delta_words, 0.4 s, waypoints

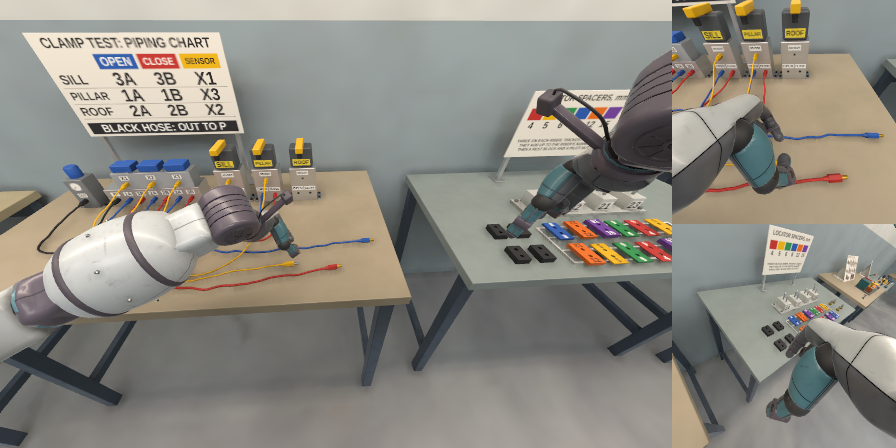R 363 275 340, -18 98 13, 83 7 56, 60, tips 22 3 153, 21 113 154, 9 54 92. L -117 459 452, 45 89 6, 40 -14 -90, 13, tips 24 -34 133, 26 -82 135, 8 -54 92. Base. Head -4 40. Camera 532, 0 64 77, 100 0 0

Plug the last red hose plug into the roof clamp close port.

R right 0 open 1t500500500i500500500m500500500 L right 76 down 40 near 21 tipaway 8 cw 13 tipleft 9 close 1t499501501i500500500m500500500
